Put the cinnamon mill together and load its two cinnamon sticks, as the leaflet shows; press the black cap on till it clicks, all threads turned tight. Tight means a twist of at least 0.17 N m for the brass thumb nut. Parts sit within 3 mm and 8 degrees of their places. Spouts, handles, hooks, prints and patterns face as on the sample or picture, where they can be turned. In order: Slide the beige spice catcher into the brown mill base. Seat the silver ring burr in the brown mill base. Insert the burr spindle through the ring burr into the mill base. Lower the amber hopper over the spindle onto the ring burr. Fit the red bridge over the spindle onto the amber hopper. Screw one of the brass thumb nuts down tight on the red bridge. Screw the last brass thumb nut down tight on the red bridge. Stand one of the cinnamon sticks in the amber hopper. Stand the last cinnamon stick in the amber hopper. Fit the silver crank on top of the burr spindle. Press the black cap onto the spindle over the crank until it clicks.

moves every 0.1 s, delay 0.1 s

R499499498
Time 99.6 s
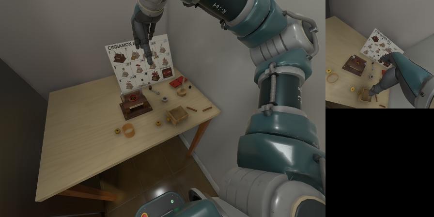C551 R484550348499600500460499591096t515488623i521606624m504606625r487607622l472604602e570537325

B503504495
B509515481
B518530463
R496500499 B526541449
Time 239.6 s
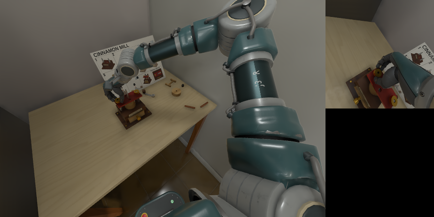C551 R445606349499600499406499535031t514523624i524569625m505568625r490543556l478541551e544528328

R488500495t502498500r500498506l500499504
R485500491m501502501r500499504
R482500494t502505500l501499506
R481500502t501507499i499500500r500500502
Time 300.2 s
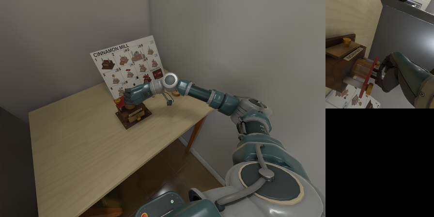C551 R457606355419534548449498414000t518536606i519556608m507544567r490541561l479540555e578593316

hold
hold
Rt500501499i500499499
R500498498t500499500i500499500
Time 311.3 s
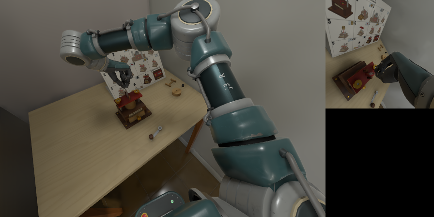C551 R456591357517598491547500588000t515542624i524550625m506550625r490540564l479539558e518530327

R507494493501497501500t500476501i500523500m500522501r500500502e510489498
R515503488501493502500i499517499m500517500e520485498
R524515482502490503500t500492500e531490501
R532529477502487504500e541502506
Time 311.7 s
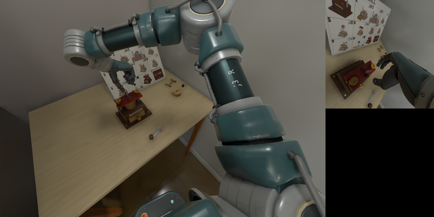C551 R462592353515599494539500592042t515518624i524576625m506576625r490540566l478539559e526525327

R536539474501484505500e547515509
R538544472501483505500e549522509
R538545471501483505500
R538545471501483505500
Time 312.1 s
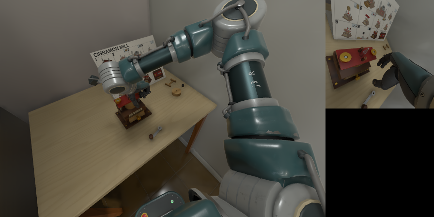C551 R475607344510600499520499598045t515517625i524577625m506577625r490540566l478539559e540529329

R538545471500483505500
R536542473500484505500
R531537476499486504500e545532494
R523527482500490503500e538531493
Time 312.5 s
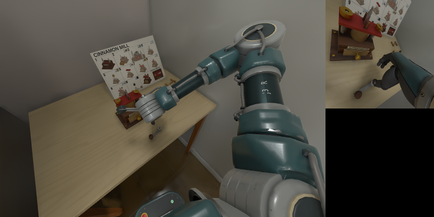C551 R490625334502600501497499600045t515517625i524577625m506577625r490540566l478539559e559540330

R514517488500494502500e527526493
R507509494500497501500e519516495
R503504497500498500500e511512496
R501501498500499500500
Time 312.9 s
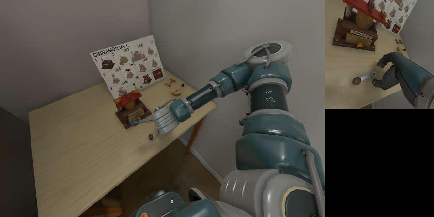C551 R495631330500600501488499599045t515517625i524577625m506577625r490540566l478539559e571551327

hold
R500500499
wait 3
R499503499t500505500i500497500m500497500
R499507499t500507500i500495500m500495500
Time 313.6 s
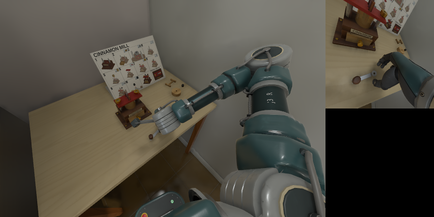C551 R496632330500600501488499599045t515517625i524576625m506577625r490540566l478539559e572552327

R500513499500499500500
R500516500t500505500i500496500m500495500
R500515499t500505500i500496500m500496500
R499510499t500505500i500496500m500496500e503511500
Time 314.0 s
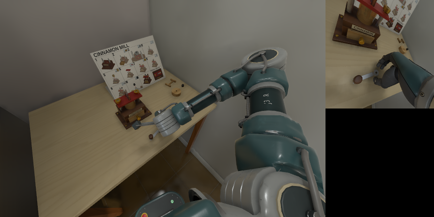C551 R496637330500600500487500599031t515525625i524571625m506570625r490540566l478539559e571556328

Rt500505500i500496500m500496500
R499501499t500505500i500496500m500496500
Rt500505500i500496500m500496500
Rt500505499i500496500m500496500
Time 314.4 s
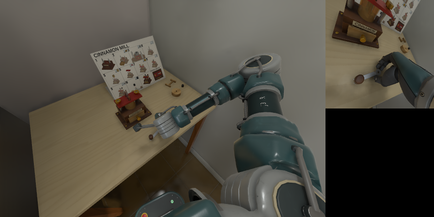C551 R496640330500600500487499599020t515531625i524565625m506565625r490540566l478539559e571558328

R500500499t500505499i500495500m500495500
Rt500500499i500501500m500495500
Rt500504499i499498499m500499499
Rt501512496i499495498m500497498r500501498l501500499
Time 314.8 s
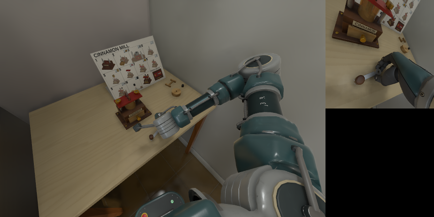C551 R496640330500600501487499599017t515531624i524564626m506561626r490540566l478539559e571558328

R499498498t501515496i499493499m500496498r500500497l501500497
R499496498i499493498r500500497
R499493499t501512497m500495498r500500497l501500497
R500489499r500500497
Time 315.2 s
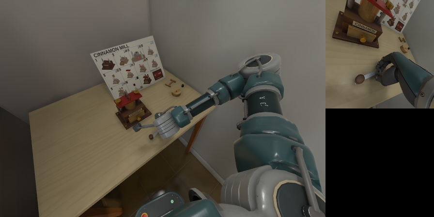C551 R496639330500600500487499599014t515534624i524564626m506562625r490540563l479539557e571558328

R500489499r500500497l500500498
R499491499
R499495499t502513495r500501497l500500498
R499496499t502515495i499492498m500494498l500501498
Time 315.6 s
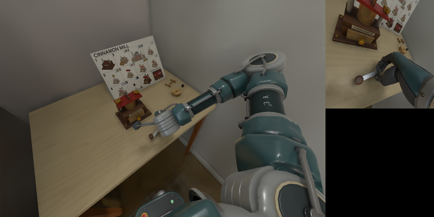C551 R496635330500600501487499599014t515534624i524563625m506561625r490540560l479539554e572556327

Rt502517494i499491497m500493497r500501498
Rt502517494i498490497l500501499
Rr499501499l500501499
hold
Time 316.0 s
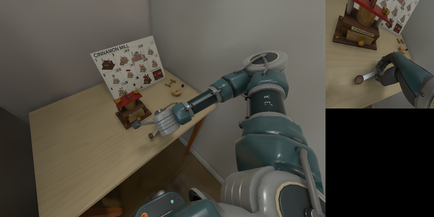C551 R496635330500600501487499599014t515534624i524563625m506561625r490541557l479541552e573556327

hold
R498495500500498501500r500501499l500501499
R496490501500495501500
R491482505500488501500
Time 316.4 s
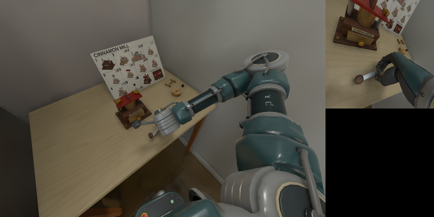C551 R495633331499600501484499599014t515534624i524564625m506561625r490542556l478542551e574555326

R486476508500480501500e515482490
R480469513499472501500e518479487
R476465515498466501500e516477487
R474463518498462501500e512478489
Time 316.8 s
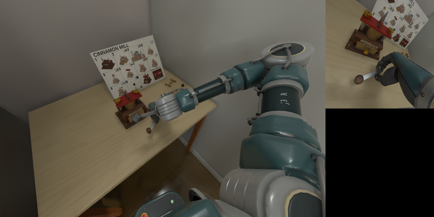C551 R489623334499600499456500590014t515534624i524564625m506561625r490542556l478542551e578548323

R473463519498461502500e506477492
R475465518498464502500
R476466517499466502500
R476468516499467501500e487497507
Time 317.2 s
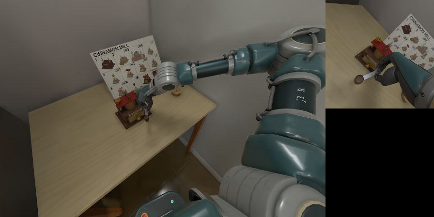C551 R479609342499600495417501556014t515534624i524564625m506561625r490542556l478542551e580540320

R476468516499467501500e482508512
R475468515498465500500
R474465516498463500500
R472465516497461500500
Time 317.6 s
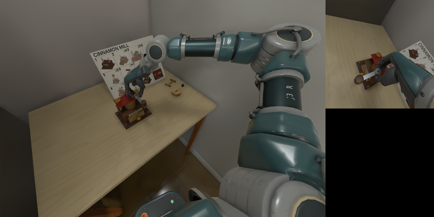C551 R469595349501600494401502512014t515534624i524564625m506561625r490542556l478542551e572540325

R472467515498461500500
R475475513498463500500e441504515
R481489510499469500500e446505511
R487504507499476499500e457507506
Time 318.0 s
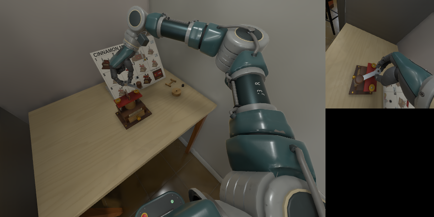C551 R459584355505600492408501460014t515534624i524564625m506561625r490542556l478542551e551542332

R493517504500485499500
R497520501500492499500
R500515500
R500507499
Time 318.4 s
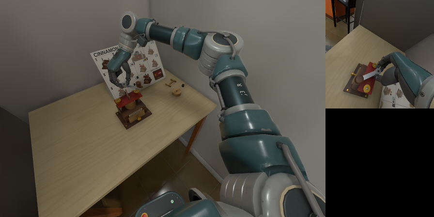C551 R457590357507599492418502443014t515534624i524564625m506561625r490542556l478542551e539546333

R500503498501500500500
R500502498
hold
R499501499
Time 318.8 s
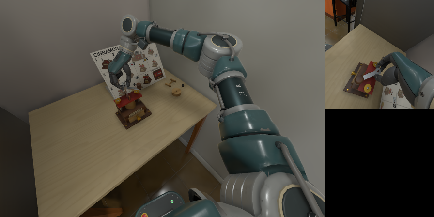C551 R457592357507599493418502443014t515534624i524564625m506561625r490542556l478542551e539547334

hold
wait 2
R500500498
R500502499500499500500
R500505499
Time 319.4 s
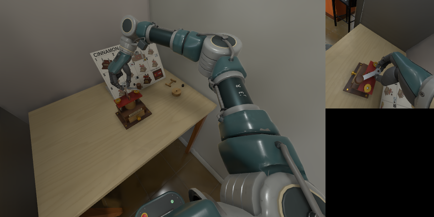C551 R457592357507599493418502443014t515534624i524564625m506561625r490542556l478542551e539548334

R499508499500499500500
R499508498500499500500
R499507498500498500500
R499505498500495500500
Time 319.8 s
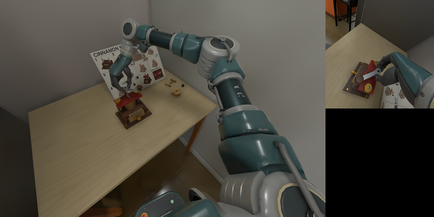C551 R457595357507599493419502441014t515534624i524564625m506561625r490542556l478542551e539549334

R499503499500491500500
R499501499500488499500
R499500498500487499500e482499499
R499500498501490500500
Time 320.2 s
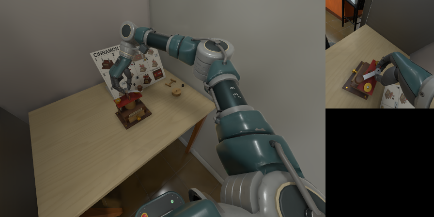C551 R457597357508599494428502431014t515534624i524564625m506561625r490542556l478542551e533551334

R500500498501494500500
hold
hold
hold
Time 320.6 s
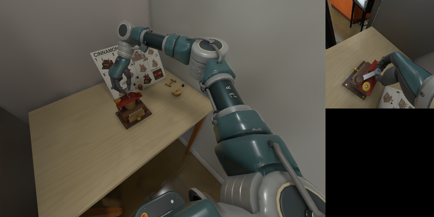C551 R457597357509599495433502426014t515534624i524564625m506561625r490542556l478542551e532550334

hold
hold
R500501498
hold
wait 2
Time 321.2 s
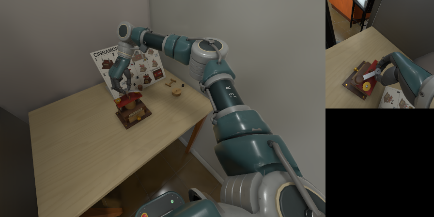C551 R457597357509599495433502426014t515534624i524564625m506561625r490542556l478542551e532550334

R500500498500495500500
R499502498500490499500
R499504498500481499500
R499504498500474499500
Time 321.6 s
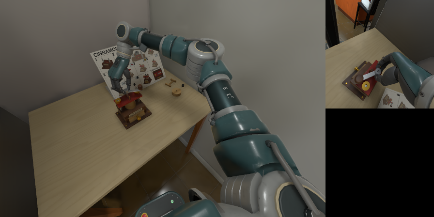C551 R456598357510599496444502417014t515534624i524564625m506561625r490542556l478542551e527551334

R498504498500470499500
R498503498500470499500
R499502498500476500500e468501493
R499500498500483500500
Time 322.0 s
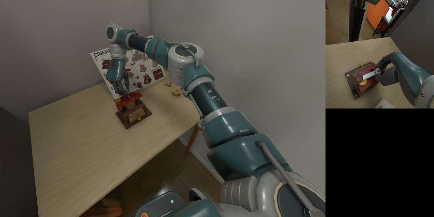C551 R456600357511599500480502402014t515534624i524564625m506561625r490542556l478542551e514553331

R500499498500491499500
R500500497500496499500
hold
R500499498
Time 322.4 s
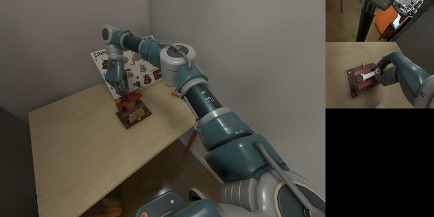C551 R456600357511599500489502401014t515534624i524564625m506561625r490542556l478542551e511553330

hold
hold
Rt501512496i499492497m500495498
R500498498t500504499i500497499m500498499
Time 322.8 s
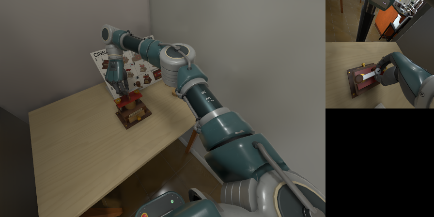C551 R456600357511599500489502401014t515534624i524564625m506561625r490542556l478542551e510553330

Rt500499500i500501500m500501500
R500498498t500499500i500502500m500502500
R500498498t500499500i499502500m500502500
R500497498t500498500i500502500m500503500
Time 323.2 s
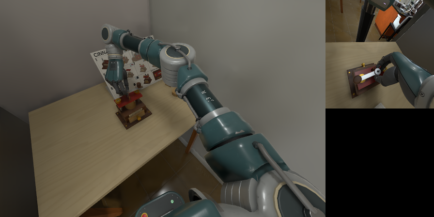C551 R456599357511599501488502401018t515532624i524566625m506563625r490542556l478542551e510553330

R500496498t500494500i500505500m500506500r500499502l500499501
R500493498t500489500i500509500m500510501r500497503l501497503
R500483498501501500500t500490500i500507500r500499506l501497504
R500473498501504501500i500503500r500499504l501499505
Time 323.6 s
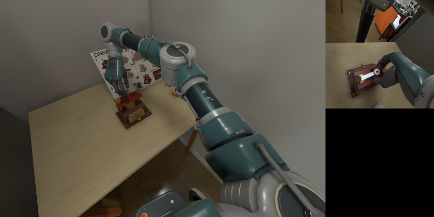C551 R456597357511599501488502401034t515524624i524573625m506571625r490540559l478540553e510552330

R502464499500509502500r500500503l500500503e506482500
R506463502500516502500r500500502l501499502e515480501
R514472509501524503500r500500502l500500502
R523487515501530504500r500500502
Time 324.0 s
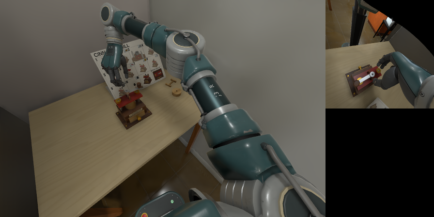C551 R458583358509600500472502404040t515520624i524574625m506574625r490540563l479539557e514545330

R534506523501533504500r500500502l500500502
R540520528502535504500r500500502
R544529530503536504500e567515501
R544530530504536504500e563512496
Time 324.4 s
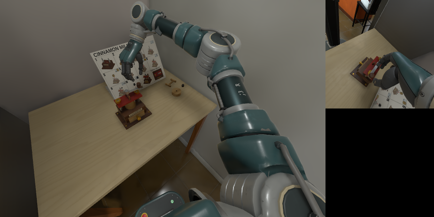C551 R473589370502600499427501432040t515520624i524574625m506574625r490540566l478539559e544547333

R545530530504535503500e558511490
R544530530505535502500
R544530531505535502500
R544531531505536502500
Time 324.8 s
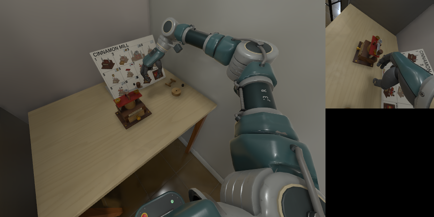C551 R491601384500600505403501476040t515520624i524574625m506574625r490540566l478539559e566552329

R544531531505536501500
R544531531506535500500e529506486
R543530531506535499500
R543529531506536498500
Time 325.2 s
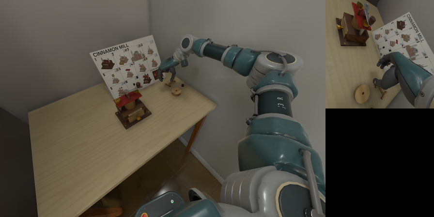C551 R509614398503599511403500526040t515520624i524574625m506574625r490540566l478539559e579555323

R543530531505536498500
R542529531505535498500
R538527528505531497500e496498502
R531522524504526497500
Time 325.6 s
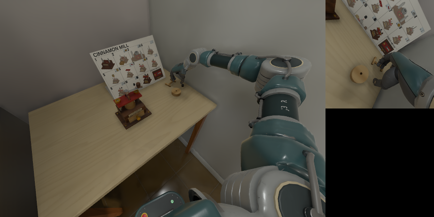C551 R527626411511599513427500568040t515520624i524574625m506574625r490540566l478539559e581556322

R521514517503519497500
R513508509502512498500
R506503504501506499500
R503501501501503499500
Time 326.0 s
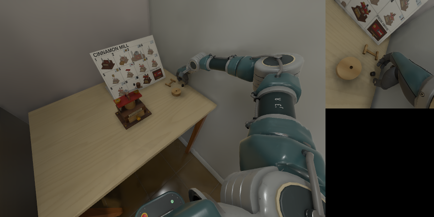C551 R533631416515598512441499581040t515520624i524574625m506574625r490540566l478539559e579556323

hold
hold
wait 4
R499498498
hold
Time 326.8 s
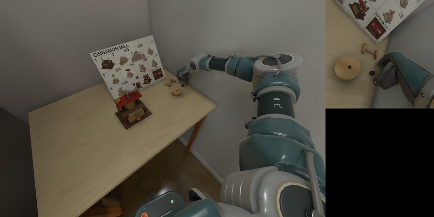C551 R534631416516598513442499582040t515520624i524574625m506574625r490540566l478539559e579556323

hold
hold
R500503499499501502500t500505500i500495500m500495500
R500507499498501503500
R500513499497501504500t500505500i500495500m500494500
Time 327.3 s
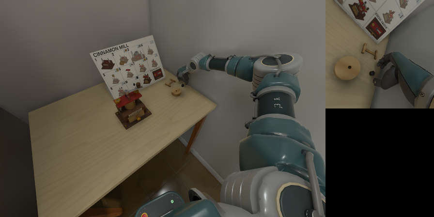C551 R534631417516598512443499582037t515521624i524573625m506573626r490540566l478539559e578556323

R500516499497501504500t500504500i500495500m500495500
R500515498t500504500i500495500m500494500
R499510498t500504500i500495500m500494500
R498504498t500504500i500495500m500494500
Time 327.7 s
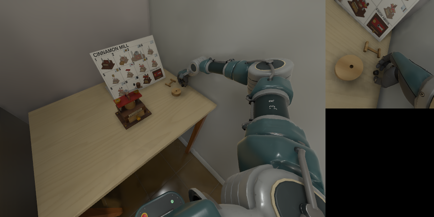C551 R534638416511599508444499583023t515527624i524565625m506564626r490540566l478539559e577561324

Rt500504500i500495500m500494500
R500500498t500504500i500495500m500494500
Rt500505500i500494500m500494500
Rt499500500i500494500m500500499
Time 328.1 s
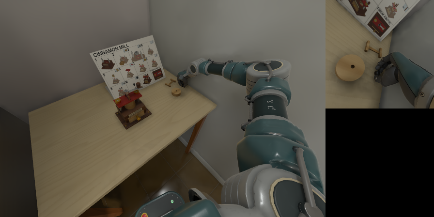C551 R534639417511599508444499583013t515531625i524559626m506558626r490540566l478539559e577561324

Ri500494500
Rt500505498i499498499m500496498
Rt501512497i499497498m500493498r500500499l501501499
R500500497t502516496i498495498m500492498r500500497l501500497
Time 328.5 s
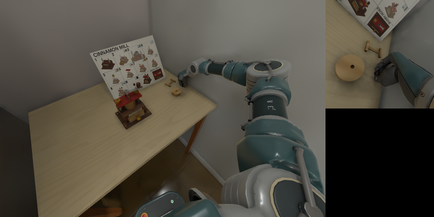C551 R534639417511599508444499583012t514530625i524556626m506558625r490540566l478539559e577561324

R500496497t502517496i499494498m499492497l501500497
R498491497500499500500t502515496r500500497l501500497
R492482493500497500500i498493497m499491496r500500497l501501497
R484475487500494500500t501512496m500492496r500500497
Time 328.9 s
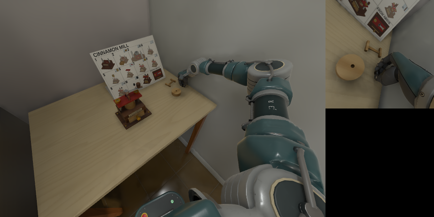C551 R534637416511599508443499582009t516533625i524556626m506557626r490540562l479539556e578559324

R474470479500490500500t500510497i499495498m500493497r500500497l500500498e507485495
R466468473500487500500r500501497l500500498e506485496
R459467468500485500500e504486497
R456468466500483500500t500513496r500501498l500501499e503489497
